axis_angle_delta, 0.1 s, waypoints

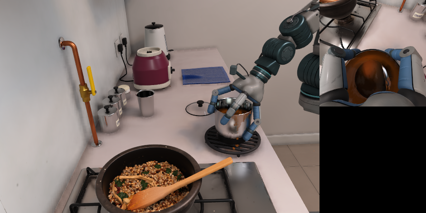R 523 27 82, 63 26 -74, -21 -85 -48, 115, tips 0 -54 155, 54 0 155, 0 80 158, -81 0 158. Camera 664 766 520, 8 -89 -45, -100 -4 -8

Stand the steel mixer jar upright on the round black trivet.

position: 0.0 0.0 0.0; rotation: -0.68 -0.60 0.42 0.4; gripper: 7.0; thumb: 0.0 -0.1 0.5; index: -0.9 0.0 0.3; middle: 0.0 -2.6 0.3; ring: 2.7 0.0 0.3
